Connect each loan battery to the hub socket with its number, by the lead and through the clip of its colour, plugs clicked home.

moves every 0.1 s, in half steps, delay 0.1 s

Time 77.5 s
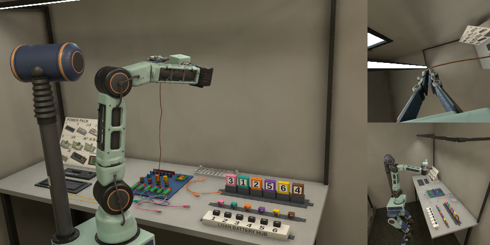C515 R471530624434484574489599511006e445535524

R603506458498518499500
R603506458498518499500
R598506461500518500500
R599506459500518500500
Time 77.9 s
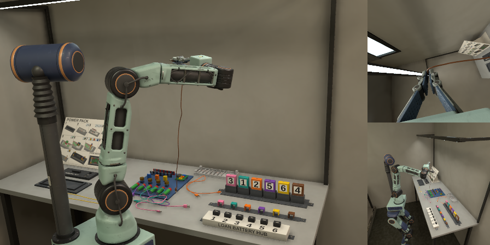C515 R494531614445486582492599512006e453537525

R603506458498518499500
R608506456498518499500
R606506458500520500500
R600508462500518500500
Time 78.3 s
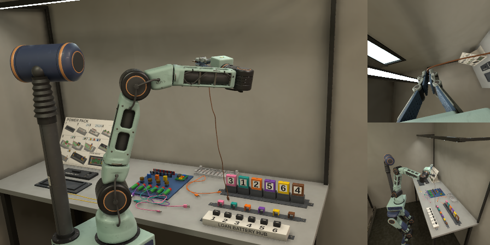C515 R517532605456487589494599511006e464540525

R588510466498516499500
R554522481496512499500
R510532501494506498500
R466542521491500495500
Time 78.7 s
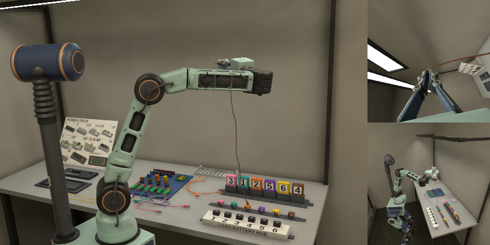C515 R533536599465490593496599510006e470542525

R438552534488494495500
R425560538484490494500
R423566539475486492500
R422572541468484488500
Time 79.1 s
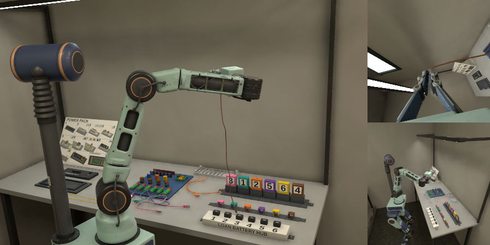C515 R519548606461500592500600500006e461539525

R423580542462482485500
R423584542461480484500
R425586543459480483500
R429584539459480480500
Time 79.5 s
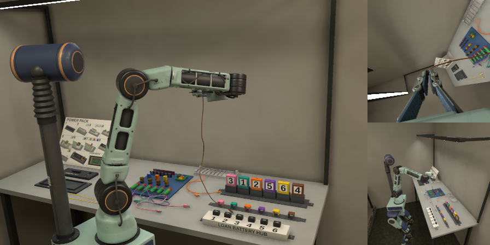C515 R503566615450529582512596474006e456538528

R431580533460478479500
R435580517463476476500
R436584497465472470500
R448582468468468467500
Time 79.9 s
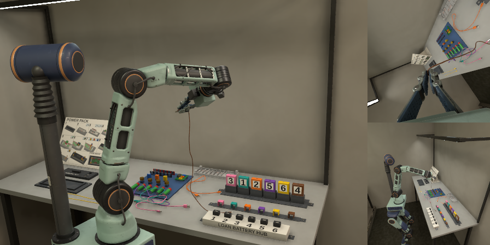C515 R488585621446559560535580452006e453537531

R469580444471466464500
R502578430475460462500
R532574427480456462500
R561574434485450463500
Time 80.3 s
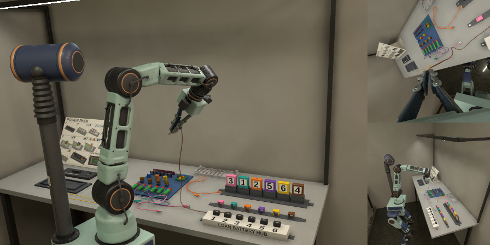C515 R484602609454583531568556453006e450537531

R581574441489444464500
R596574454493442465500
R604574463498440466500
R609576470499438470500
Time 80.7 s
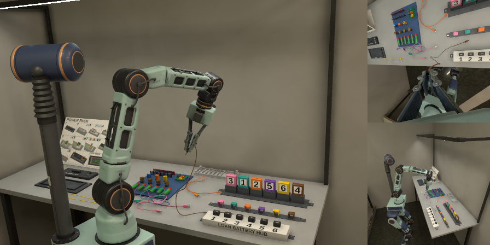C515 R502618597469595509593532485006e458540536

R613576477502438473500
R615576481505438476500
R612572481504440477500
R609568481504440480500
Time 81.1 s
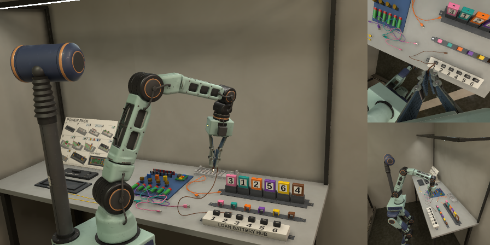C515 R527635591485599500594514531006e470545542

R605560483505440483500
R595552482506444487500
R585548479505448494500
R567550466503456508500
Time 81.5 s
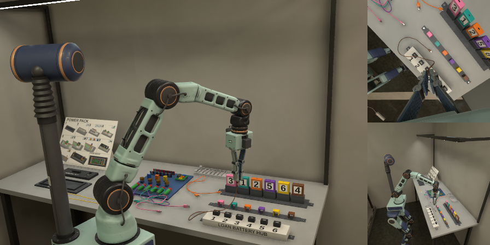C515 R548647588496600499573504569006e483553543

R551554454501462520500
R525556450499472528500
R504556450496484531500
R495552463496492523500
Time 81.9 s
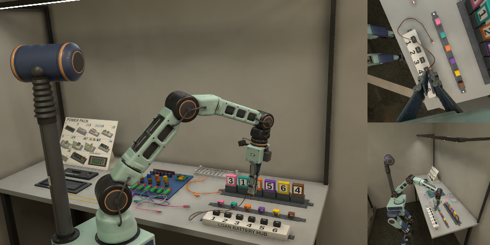C515 R557659578479598496551515585006e499566542

R493544481498496511500
R495532490
R498520496
R497510497
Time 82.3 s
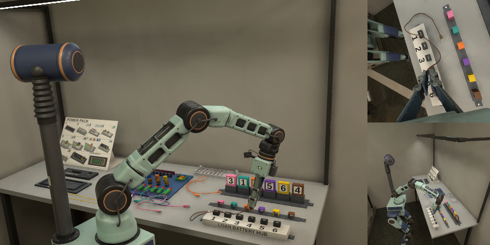C515 R556667573471596494547520586006e503570542

hold
hold
hold
hold
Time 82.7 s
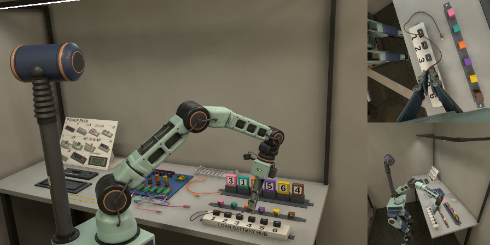C515 R556668573472596494547520586006e502570542

hold
hold
hold
hold
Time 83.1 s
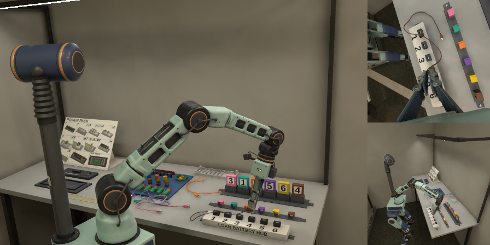C515 R556668573472596494547520586006e502570542

hold
hold
hold
hold
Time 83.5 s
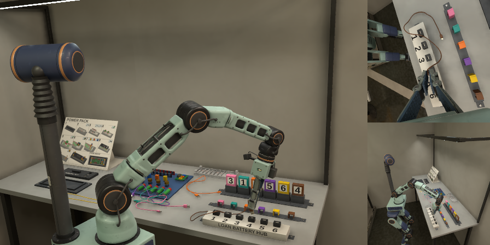C515 R556668573472596494547520586006e502570542

hold
hold
hold
hold
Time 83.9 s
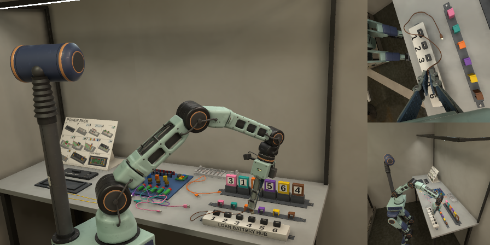C515 R556668573472596494547520586006e502570542

hold
hold
hold
hold
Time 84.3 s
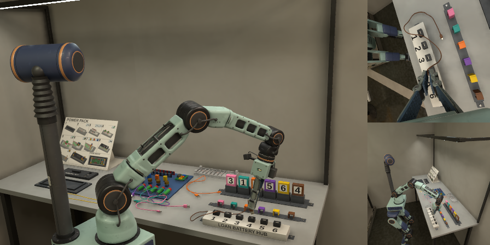C515 R556668573472596494547520586006e502570542

hold
hold
hold
hold
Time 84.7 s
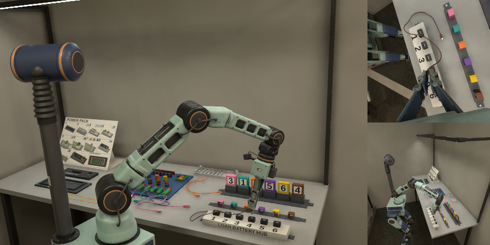C515 R556668573472596494547520586006e502570542

hold
hold
hold
hold
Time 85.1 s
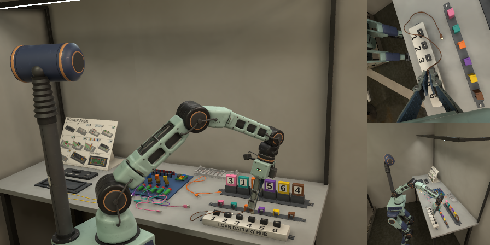C515 R556668573472596494547520586006e502570542

hold
hold
hold
hold
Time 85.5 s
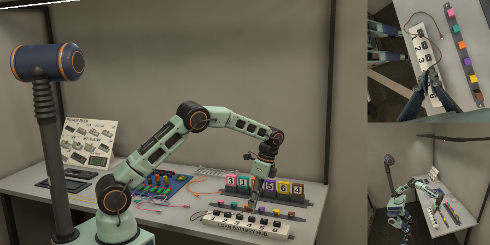C515 R556668573472596494547520586006e502570542

hold
hold
hold
hold
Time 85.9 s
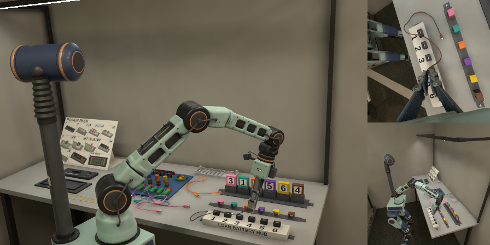C515 R556668573472596494547520586006e502570542

hold
hold
hold
hold
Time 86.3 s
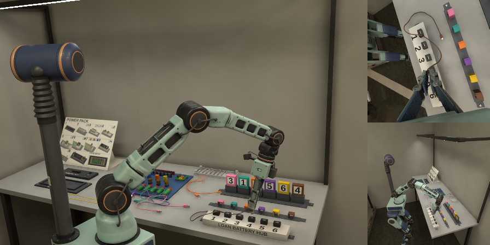C515 R556668573472596494547520586006e502570542

hold
hold
hold
hold
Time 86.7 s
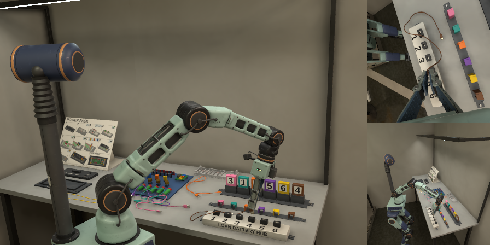C515 R556668573472596494547520586006e502570542

hold
hold
hold
hold
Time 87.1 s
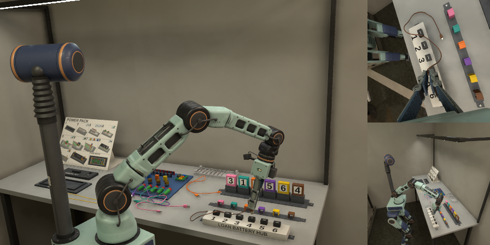C515 R556668573472596494547520586006e502570542

hold
hold
hold
hold
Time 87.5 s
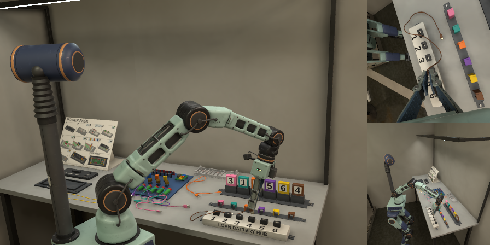C515 R556668573472596494547520586006e502570542

hold
hold
hold
hold
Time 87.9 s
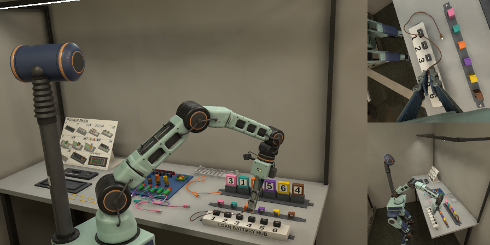C515 R556668573472596494547520586006e502570542

hold
hold
hold
hold
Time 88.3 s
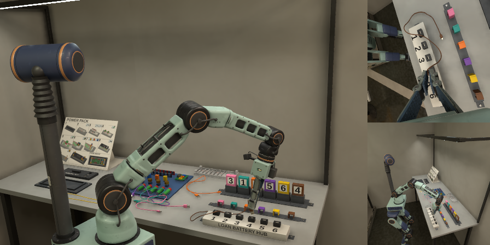C515 R556668573472596494547520586006e502570542

hold
hold
R500506503499500502500
R499510507497500503500
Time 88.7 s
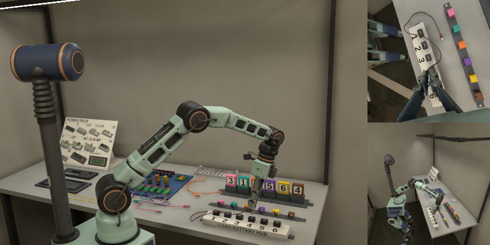C515 R556668573471596494547520586006e503571542

R499516507
R500518503
R502514501
R502510501
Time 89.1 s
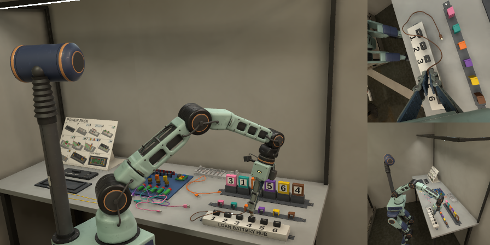C515 R556672574470595493547521586006e504573543

R502506501
R500504500
R502502501
R502502504
